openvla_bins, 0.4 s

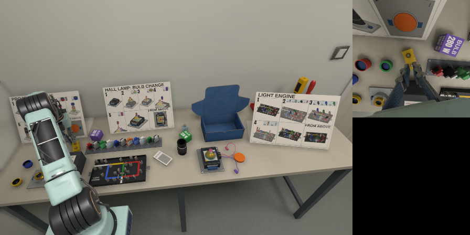R -620 139 1118, 5 74 67, 91 -31 27, 12. Base. Camera 896, -5 -73 -68

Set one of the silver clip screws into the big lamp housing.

128 131 131 128 126 127 23 128 128 128
